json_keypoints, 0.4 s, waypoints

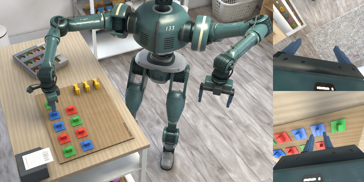R 520 -419 919, -1 0 -100, -76 -65 1, 31. L 441 327 1086, 0 0 -100, 0 100 0, 110. Base. Camera 1539 248 2092, -72 -18 -67, -26 97 2
{"right": {"points": [521.8, -418.9, 1039.0, 539.6, -402.5, 918.8, 501.3, -435.7, 919.3]}, "left": {"points": [441.2, 326.6, 1206.1, 441.2, 391.6, 1086.1, 441.2, 261.6, 1086.1]}, "base": [0.0, 0.0, 0.000]}

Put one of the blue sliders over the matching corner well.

{"right": {"points": [520.2, -418.9, 1010.2, 539.6, -402.4, 890.2, 500.9, -435.1, 890.2]}, "base": [-0.1, 0.0, 0.000]}
